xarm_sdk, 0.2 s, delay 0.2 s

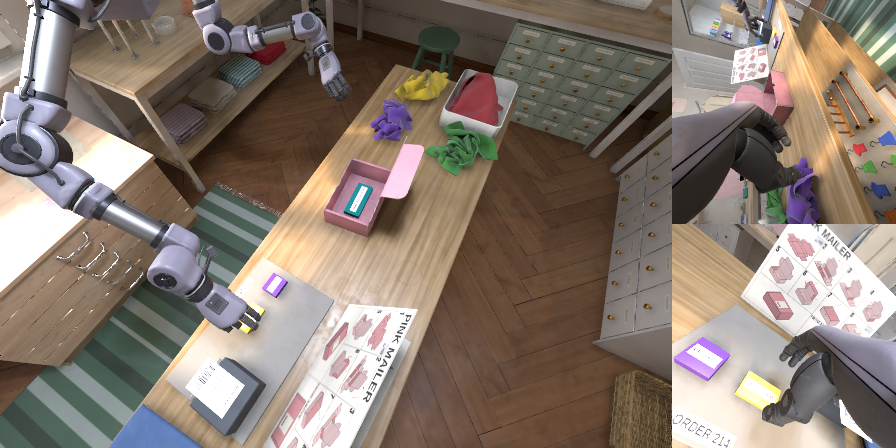R 283 -711 890, 1 0 -100, 86 -51 1, 67, tips 15 6 125, 24 88 126, 5 88 125, -11 40 66, -27 38 59. L 525 80 936, 62 -8 -78, 11 99 -2, 30, tips 15 -24 124, 23 -70 125, 5 -69 125, -13 -70 122, -33 -70 110. Base. Camera 543 -891 1669, -3 50 -87, 100 3 -2
right.set_servo_cartesian([282.9, -710.8, 890.2, 179.6, -0.2, 59.1])
right.set_gripper_position(596)
right.move_thumb(15.4, 5.7, 124.9)
right.move_index(24.2, 87.9, 125.6)
right.move_middle(5.0, 88.2, 125.3)
right.move_ring(-11.3, 40.1, 66.0)
right.move_little(-27.0, 37.6, 59.3)
left.set_servo_cartesian([525.5, 80.3, 936.4, -178.7, 38.3, 174.6])
left.set_gripper_position(267)
left.move_thumb(15.1, -24.3, 124.3)
left.move_index(22.5, -69.7, 125.2)
left.move_middle(5.0, -69.2, 125.5)
left.move_ring(-12.8, -69.7, 121.7)
left.move_little(-32.9, -70.2, 109.5)
base.move(0.0, 0.0, 0.0)

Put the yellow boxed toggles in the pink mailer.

right.set_servo_cartesian([284.3, -708.0, 829.0, 180.0, 0.0, 59.6])
right.set_gripper_position(597)
right.move_thumb(15.5, 5.4, 124.9)
right.move_index(24.0, 87.8, 125.6)
right.move_middle(5.0, 88.7, 125.3)
right.move_ring(-11.3, 40.1, 66.1)
right.move_little(-27.2, 38.0, 59.1)
left.set_servo_cartesian([525.7, 82.2, 936.6, -178.8, 38.3, 174.5])
left.set_gripper_position(271)
left.move_thumb(15.2, -24.4, 124.3)
left.move_index(22.5, -70.0, 125.4)
left.move_middle(5.0, -69.7, 125.4)
left.move_ring(-13.0, -69.1, 121.8)
left.move_little(-32.8, -69.8, 109.5)
base.move(0.1, 0.1, 0.0)
